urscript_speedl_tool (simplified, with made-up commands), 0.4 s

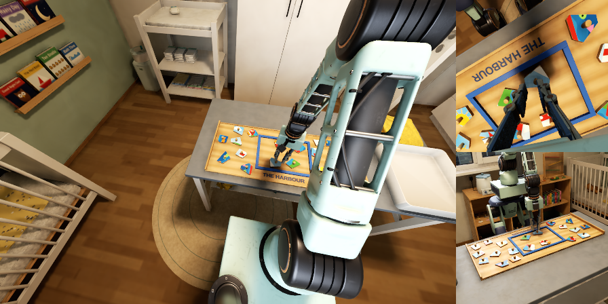R 250 664 410, 0 100 0, -91 0 41, 24. Base. Camera 727, 0 83 56, 100 0 0

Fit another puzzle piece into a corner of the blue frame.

speedl(in_tool([-0.049, -0.220, -0.018, -0.01, -0.01, -0.86]), a=5)
rq_move(211)
set_base([0.000, 0.000, 0.000])
